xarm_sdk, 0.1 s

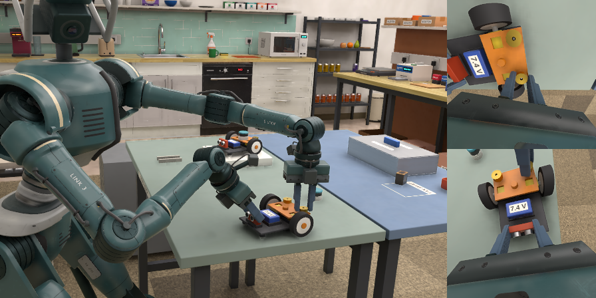R 492 81 53, 48 42 -77, 65 -76 -1, 45. L 618 139 64, 0 0 -100, 95 30 0, 24. Base. Camera 640 -1035 535, -20 94 -27, 98 21 3
right.set_servo_cartesian([492.3, 80.8, 53.0, -179.1, -39.5, 40.2])
right.set_gripper_position(348)
left.set_servo_cartesian([617.6, 139.0, 63.8, 180.0, -0.1, 107.5])
left.set_gripper_position(185)
base.move(0.0, 0.0, 0.0)

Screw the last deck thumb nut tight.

right.set_servo_cartesian([492.3, 80.9, 53.0, -179.1, -39.5, 40.2])
right.set_gripper_position(318)
left.set_servo_cartesian([617.6, 139.0, 62.8, 180.0, -0.1, 91.5])
left.set_gripper_position(146)
